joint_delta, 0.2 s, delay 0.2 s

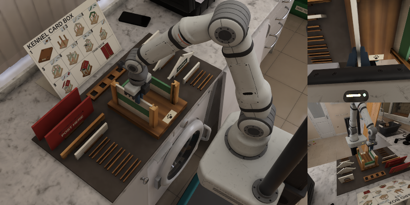R joints -12 19 119 0 42 16, 495 94 160, 0 0 -100, -6 -100 0, 8. Torso joints 607. Base. Camera 25 716 1213, 32 -49 -81, -84 -54 0

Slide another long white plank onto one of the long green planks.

R499500503501495500516 B500500500
